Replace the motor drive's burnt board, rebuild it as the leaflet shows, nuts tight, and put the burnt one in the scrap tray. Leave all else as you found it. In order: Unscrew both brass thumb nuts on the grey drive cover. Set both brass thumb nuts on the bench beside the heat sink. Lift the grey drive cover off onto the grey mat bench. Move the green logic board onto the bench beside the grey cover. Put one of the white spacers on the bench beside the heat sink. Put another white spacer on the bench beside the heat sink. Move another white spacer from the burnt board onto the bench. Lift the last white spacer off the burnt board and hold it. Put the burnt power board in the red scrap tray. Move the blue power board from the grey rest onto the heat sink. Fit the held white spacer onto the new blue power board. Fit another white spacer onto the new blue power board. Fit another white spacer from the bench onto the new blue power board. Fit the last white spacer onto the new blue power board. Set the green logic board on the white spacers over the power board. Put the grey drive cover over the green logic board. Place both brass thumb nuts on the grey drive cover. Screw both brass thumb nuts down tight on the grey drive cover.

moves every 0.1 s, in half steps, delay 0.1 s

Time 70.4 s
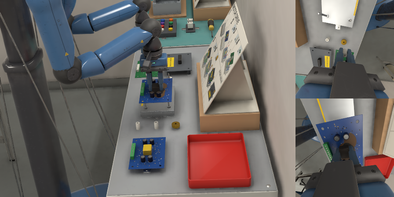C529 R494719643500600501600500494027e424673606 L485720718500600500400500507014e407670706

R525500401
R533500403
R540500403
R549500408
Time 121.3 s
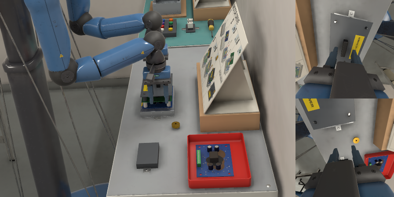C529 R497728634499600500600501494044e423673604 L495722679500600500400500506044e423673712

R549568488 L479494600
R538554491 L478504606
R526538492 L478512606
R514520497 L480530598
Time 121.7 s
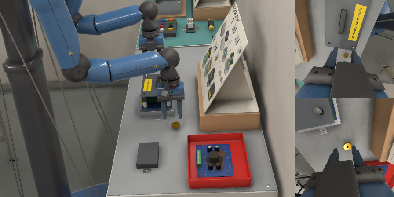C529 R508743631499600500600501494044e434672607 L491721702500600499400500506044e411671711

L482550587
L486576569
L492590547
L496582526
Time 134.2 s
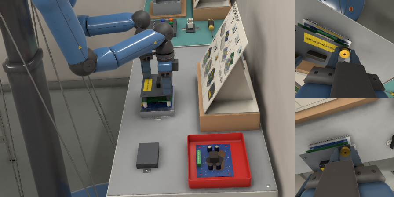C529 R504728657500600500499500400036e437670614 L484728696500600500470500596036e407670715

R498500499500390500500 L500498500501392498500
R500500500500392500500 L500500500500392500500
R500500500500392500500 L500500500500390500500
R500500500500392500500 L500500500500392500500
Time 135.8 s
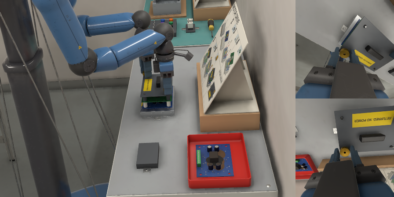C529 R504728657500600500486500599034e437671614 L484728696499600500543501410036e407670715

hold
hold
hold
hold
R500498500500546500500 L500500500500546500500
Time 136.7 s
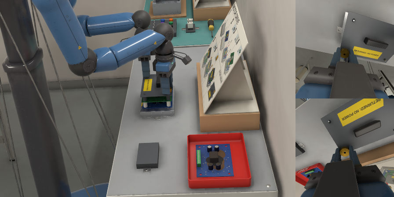C529 R504728657500600500540500591029e437671614 L484728696500600500489500401027e407670715

R499498502500608500500 L500500500500608500500
R499498502500608500500 L500500500500608500500
R499498502500608500500 L500500500500610500500
R499498502500608500500 L500500500500610500500
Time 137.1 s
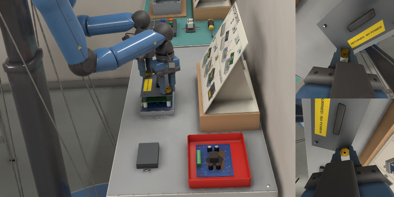C529 R504728657500600500595500532029e437671614 L484728696500600501420500440027e406670715

R499498502500610500500 L500500500500610500500
R501498503500608500500 L500500500500608500500
R502498501500608500500 L500500500500608500500
R502498501500610500500 L500500500500608500500
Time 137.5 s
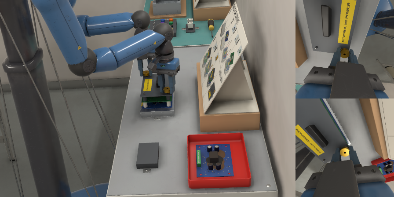C529 R504728657500600500588500452029e437671614 L484728696500600500402500519027e406670716

R502498501500610500500 L500500500500608500500
R502498501500608500500 L500500500500608500500
R502498501500608500510 L500500500500610500510
R502498501500608500507 L500500500500610500509
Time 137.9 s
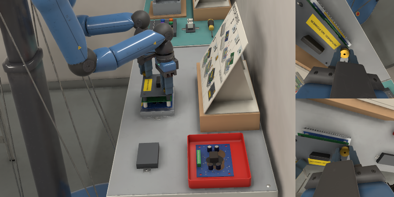C529 R504728657500600500513500401029e437671614 L484728696500600500457500590027e406670715

R502498501500594500500 L500500500500594500500
R502498501500518500500 L500500500500516500500
R502498501500434500500 L500498500500434500500
R500500500500398500500 L500498500500398500500
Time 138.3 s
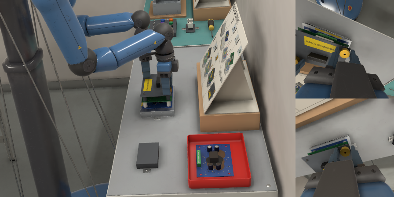C529 R504728657500600500489500401036e437671614 L484728696500600500480500598036e406670715

R498500499500392500500 L500500500500392500500
R498500499500392500500 L500500500500392500500
R498500499500392500500 L500500500500392500500
R500500500500392500500 L500500500500392500500
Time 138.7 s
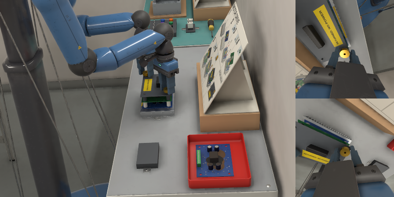C529 R504728657500600500573500431036e437671614 L484728696500600500410500543036e406670715

R500498500500390500500 L500500500500390500500
R500498500500390500500 L500500500500390500500
R500500500500392500500 L500498500500392500500
R500500500500392500500 L500498500500392500500
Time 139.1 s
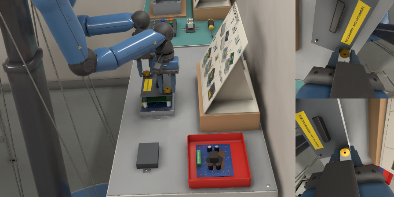C529 R504728657500600500600500497036e437671614 L484728696500600500404500472036e406670716

R500500500500392500500 L500500500500392500500
R500500500500392500500 L499500502500392500500
R500500500500392500500 L500500500500392500500
R500500500500390500500 L500500500498390499500
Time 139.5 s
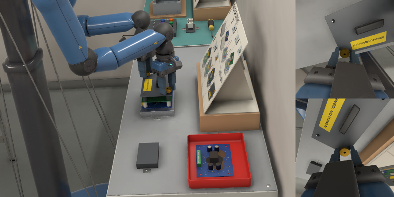C529 R504728657499600500562500578036e437670614 L484728696500600501465501406036e406670715

R500498500500390500464 L500500500498390499464
R498498499501392498500 L500498500500390500500
R498500499501408498500 L500498500500408500500
R500500500500484500500 L498500499500484500500
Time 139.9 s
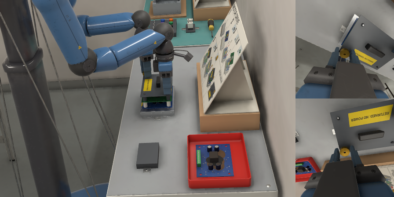C529 R504728657500600500496500600031e437671614 L484728696500600500535500406035e406670715

R502500501500564500500 L498500499500564500500
R502500501500602500500 L500500500500602500500
R500500500500608500500 L500500500500610500500
R500500500500608500500 L500500500500610500500
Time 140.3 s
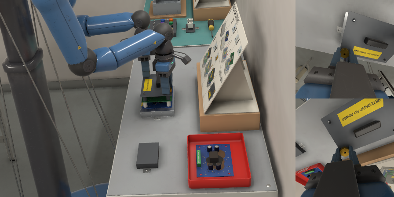C529 R504728657500600500541500591027e437671614 L484728696500600500490500401027e406670715

R500500500500608500500 L500500500500608500500
R500498500500610500500 L500500500500608500500
R500498500500610500500 L500500500500608500500
R500498500500608500500 L500500500500610500500
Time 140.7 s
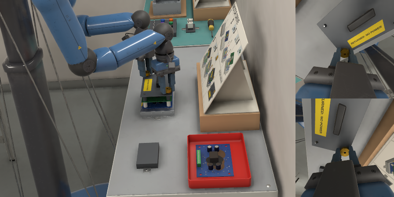C529 R504728657500600500595500532027e437671614 L484728696500600500420500440027e406670715

R500498500500608500500 L500500500500610500500
R500498500500608500500 L500500500500608500500
R500498500500610500500 L500500500500608500500
R500498500500610500500 L500500500500608500500
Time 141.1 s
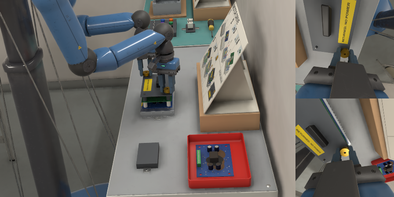C529 R504728657500600500588500452027e437671614 L484728696500600500402500519027e406670715

R500498500500608500500 L500500500500608500500
R500498500500608500500 L500500500500610500500
R500498500500610500510 L500500500500610500510
R500498500500610500509 L500500500500608500509
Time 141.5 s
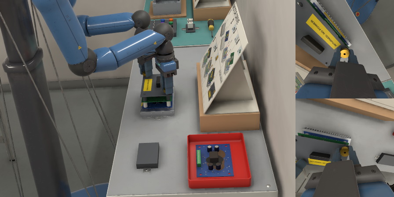C529 R504728657500600500523500403027e437671614 L484728696500600500448500586027e406670715

R500498500500594500500 L500500500501594498500
R500500500500516500500 L500498500500516500500
R500500500500434500500 L500498500500434500500
R500500500500398500500 L500500500500398500500
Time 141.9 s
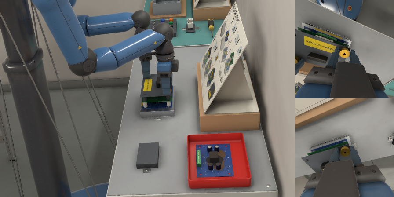C529 R504728657500600500489500401036e437671614 L484728696500600500480500598036e406670715

R500500500500392500500 L500500500500392500500
R500500500500392500500 L500500500500392500500
R500500500500390500500 L500500500500392500500
R498498499500390500500 L500500500500392500500
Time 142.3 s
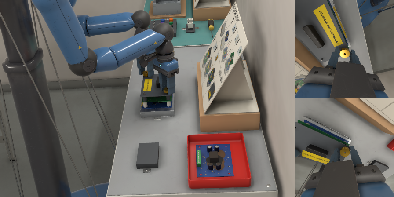C529 R504728657500600500565500424036e437671614 L484728696500600500415500552036e406670715

R498498499500392500500 L500498500500392500500
R500500500500392500500 L498498499500390500500
R500500500500392500500 L498500499500392500500
R500500500500392500500 L500500500500392500500
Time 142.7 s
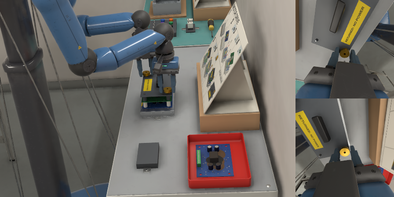C529 R504728657500600500600500497036e437671614 L484728696500600500404500472036e406670715

R500500500500392500500 L500500500500392500500
R500500500500390500500 L500500500500390500500
R500500500500392500500 L500500500500392500500
R500498500500392500500 L500498500500392500500
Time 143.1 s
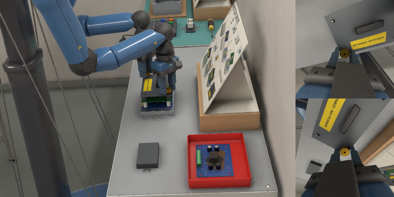C529 R504728657500600500562500579036e437670614 L484728696500600500465500406036e406670716

R499498502500392500464 L500498500500390500464
R499500502500390500500 L500500500500390500500
R500500500500398500500 L500500500498400499500
R500500500500438500500 L500500500498438499500
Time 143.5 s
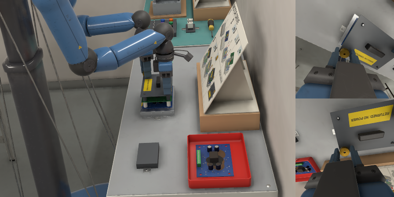C529 R504728657500600500486500599036e437670614 L484728696500600500544500410035e406670715

L500500500500478500500
hold
hold
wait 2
R500500500503546499500 L500500500500546500500
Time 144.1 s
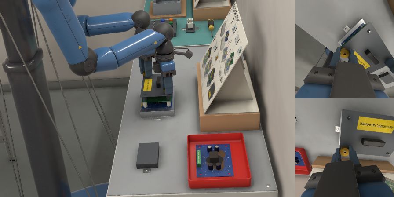C529 R504728657500600499477501597028e437670614 L484728696500600500552500415028e406670715

R500500500501592498500 L500500500500592500500
R500500500500608500500 L500500500500608500500
R499500502500608500500 L500500500500608500500
R499500502500608500500 L500500500500608500500
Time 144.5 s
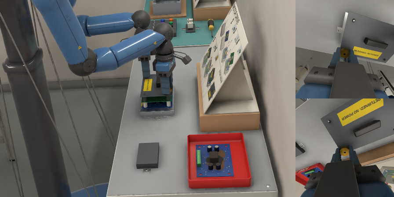C529 R504728657500600500541500591028e437671614 L484728696500600500489500401028e406670715

R499500502500608500500 L500500500500608500500
R499500502500608500500 L500500500500610500500
R499500502500608500500 L500500500500610500500
R499500502500608500500 L500500500500608500500
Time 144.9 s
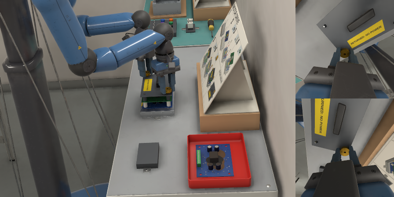C529 R504728657500600500595500532028e437671614 L484728696500600500419500441028e406670715

R502498501500610500500 L499500502500608500500
R500498500500610500500 L499500502500608500500
R500498500500608500500 L499500502500608500500
R500498500500608500500 L500500500501608498500
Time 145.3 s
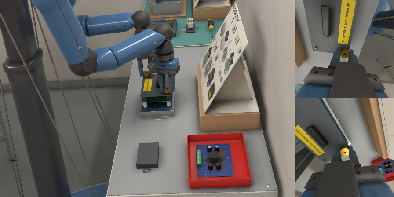C529 R504728657500600500582500443027e437671614 L484728696500600500404500529028e406670715

R500498500500610500500 L500498500501610498500
R502498501500608500500 L500498500500610500500
R502498501500608500510 L502498501500608500510
R502498501500608500509 L502498501500608500507
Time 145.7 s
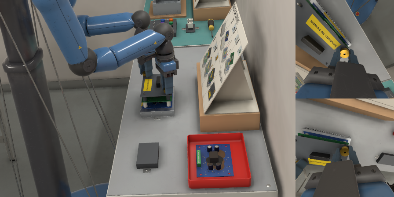C529 R504728657500600500524500403027e437671614 L484728696500600500448500585028e406670715

R500498500500594500500 L502498501500594500500
R500498500500518500500 L500498500500516500500
R500502500500436500500 L500500500500434500500
R500500500500398500500 L500500500500398500500
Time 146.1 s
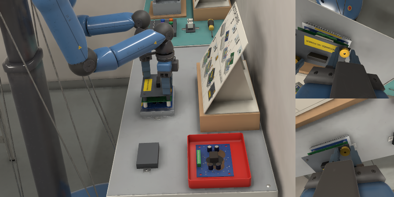C529 R504728657500600500489500401036e437670614 L484728696500600500480500598035e406670715

R498500499500390500500 L500500500500392500500
R498500499500390500500 L498500499500392500500
R500500500500392500500 L498500499500392500500
R500500500500392500500 L500500500500392500500
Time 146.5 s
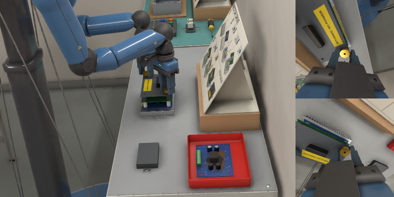C529 R504728657500600500565500424036e437671614 L484728696500600500415500552035e406670715

R500500500500392500500 L499500502500392500500
R500500500500392500500 L500500500500390500500
R500498500500392500500 L500498500500390500500
R500498500500390500500 L500498500500392500500
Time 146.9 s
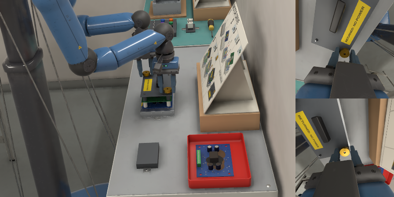C529 R504728657500600500600500497036e437670614 L484728696500600500404500472035e406670715

R500500500500390500500 L500500500500392500500
R499500502500392500500 L500500500500392500500
R499500502500392500500 L500500500500392500500
R500498500500392500500 L500500500500392500500
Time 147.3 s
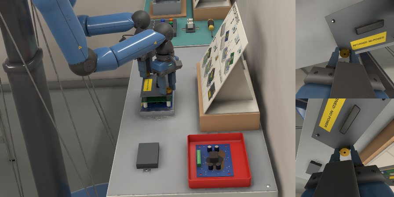C529 R504728657500600500570500572036e437670614 L484728696500600500456500410035e406670715

R500500500500392500464 L500500500500392500465
R500500500500392500500 L500498500500392500500
R498500499500406500500 L500498500500406500500
R498498499500482500500 L500500500498482499500
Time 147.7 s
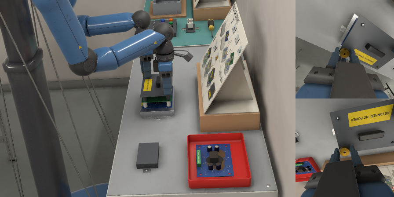C529 R504728657500600500496500600036e437670614 L484728696500600501535501406035e407670715

R500500500500566500500 L498500499498566499500
R500500500500602500500 L498500499500602500500
R500500500500608500500 L498500499500608500500
R500500500500608500500 L500500500500610500500
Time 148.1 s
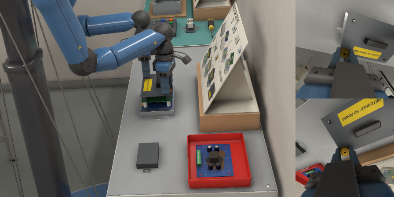C529 R504728657500600500549501587028e437670614 L484728696500600500480500402029e406670715

R500500500501610498500 L499500502500610500500
R500500500501610498500 L499500502500608500500
R500500500500608500500 L499500502500608500500
R500498500500608500500 L499500502500608500500
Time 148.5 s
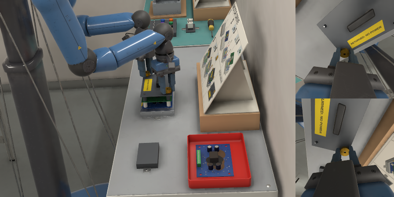C529 R504728657500600500595500532027e436671614 L484728696500600500420500441029e406670715

R500498500500608500500 L499500502500608500500
R500498500500610500500 L499500502500610500500
R502498501500610500500 L499500502500610500500
R502498501500608500500 L499500502500608500500
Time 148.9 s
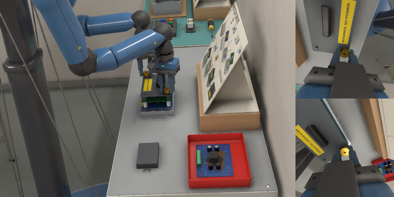C529 R504728657500600500587500451027e436671614 L484728696500600500402500520029e406670715

R502498501500608500500 L501500503500608500500
R502498501500608500500 L502500501500608500500
R502498501500610500510 L502500501500610500510
R502498501500610500509 L502500501500608500507
